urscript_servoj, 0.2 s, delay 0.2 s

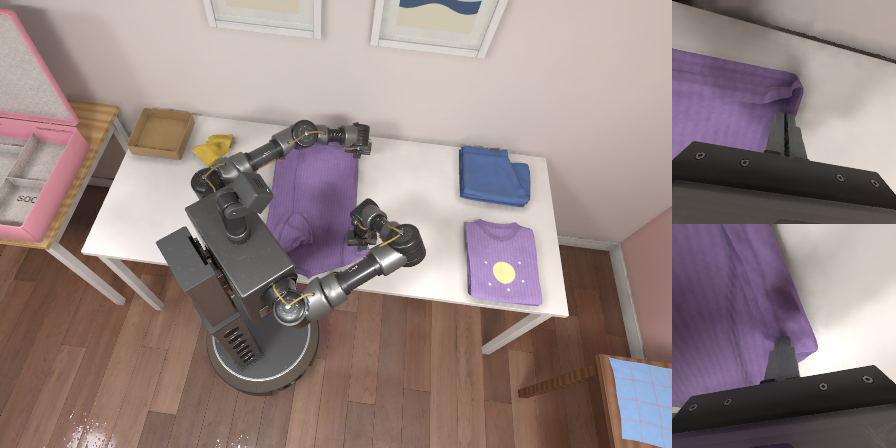R joints 106 12 -121 112 -59 5 -52, 460 -110 818, 0 0 -100, 85 -52 0, 0. L joints 94 5 -128 41 -65 7 -2, 744 276 817, 28 29 -91, 73 -68 0, 3. Torso joints 644. Base. Camera -94 -614 2344, 31 37 -88, 81 -59 4
servoj([1.8541, 0.2134, -2.1082, 1.9537, -1.0296, 0.0865, -0.9022]) # right
rq_move(255) # right
servoj([1.6422, 0.0887, -2.2308, 0.7090, -1.1425, 0.1150, -0.0378]) # left
rq_move(249) # left
set_torso([0.644])
set_base([0.000, 0.000, 0.0000])

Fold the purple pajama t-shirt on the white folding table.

servoj([1.8679, 0.2125, -2.1034, 1.9448, -1.0383, 0.1130, -0.9172]) # right
rq_move(251) # right
servoj([1.6393, 0.0869, -2.2329, 0.7026, -1.1397, 0.1170, -0.0402]) # left
rq_move(245) # left
set_base([0.000, 0.000, -0.0001])
